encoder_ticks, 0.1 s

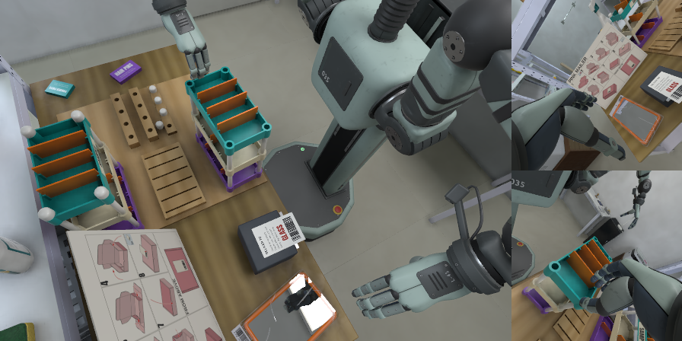R joints 151 18 16 86 -41 -67 -55, 461 -98 1098, -1 2 -100, -19 98 2, 31, tips 13 18 105, 18 61 105, 3 61 105, -11 62 102. L joints 160 -3 -86 109 -76 -30 -19, 341 447 1118, 0 0 -100, -100 0 0, 81, tips 13 10 103, 18 -89 104, 3 -89 105, -11 -90 102. Torso joints 651. Base. Camera 575 385 1576, -24 -37 -90, -91 41 8
3770,2249,2230,3023,1577,1287,1420,31,13,18,105,18,61,105,3,61,105,-11,62,102,3870,2015,1070,3288,1182,1703,1836,81,13,10,103,18,-89,104,3,-89,105,-11,-90,102,651,0,0,2048

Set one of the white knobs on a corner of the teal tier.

3765,2269,2161,3013,1602,1317,1415,31,13,17,105,18,61,105,3,61,105,-11,62,102,3869,2015,1071,3288,1182,1703,1837,81,13,10,103,18,-89,104,3,-89,105,-11,-90,102,651,0,0,2048
